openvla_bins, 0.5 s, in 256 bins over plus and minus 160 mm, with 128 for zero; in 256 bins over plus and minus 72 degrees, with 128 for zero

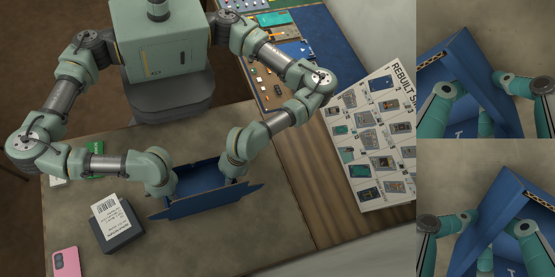R -134 171 887, 0 45 90, 96 -25 13, 3, tips 0 -17 144, 4 2 145, -5 2 145. L 68 123 924, -10 47 88, 95 -21 22, 3, tips 0 17 144, 3 -3 144, -7 -3 142. Base. Camera 1769, 7 -41 -91

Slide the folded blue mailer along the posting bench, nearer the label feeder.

128 127 127 128 128 128 14 128 119 133 138 134 138 117 134 139 128 127 126 128 128 128 6 128 136 133 137 122 138 119 124 136 127 128 128
